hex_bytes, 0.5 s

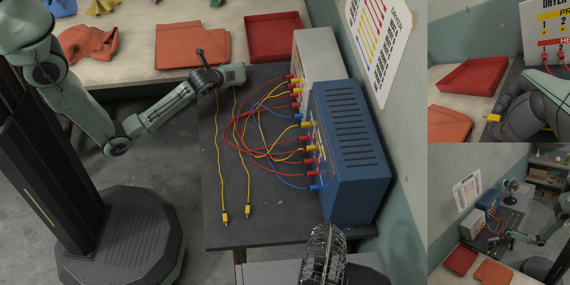R -24 1205 1236, -10 67 74, 99 3 11, 8, tips 20 37 148, 21 75 150, 8 52 89, -13 48 80. Base. Camera 1222, -6 80 60, 100 7 0

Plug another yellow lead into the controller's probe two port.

800800800800800800FFF8218B77D48297417C780180C7C07FB8057BC800800800
